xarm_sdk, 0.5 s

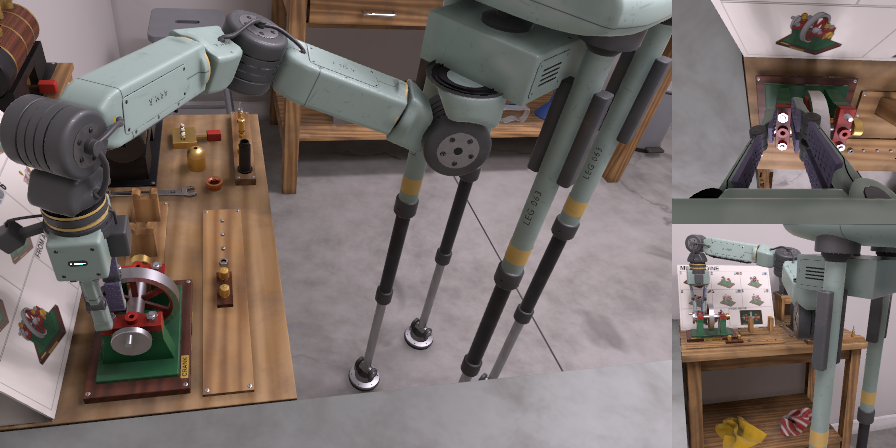R 823 -61 118, 0 0 -100, -53 -85 0, 18. Base. Camera 955 425 666, -56 -51 -65, -73 68 9
arm.set_servo_cartesian([822.5, -61.0, 118.5, -179.9, 0.0, -31.7])
arm.set_gripper_position(129)
base.move(0.0, 0.0, 0.0)

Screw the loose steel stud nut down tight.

arm.set_servo_cartesian([823.3, -57.0, 118.2, -180.0, -0.1, 13.3])
arm.set_gripper_position(72)
base.move(-0.1, -0.1, 0.0)
